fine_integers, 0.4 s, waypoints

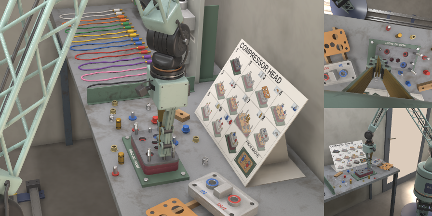R 44 -655 84, 0 0 -100, 76 -65 0, 0. Base. Camera -591 392 930, 45 -74 -50, -84 -54 3
4425,-65471,8447,-28509,-13166,-11,0,0,0,0

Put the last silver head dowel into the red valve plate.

4161,-65087,10464,-28576,-13093,8,4300,-2,7,9
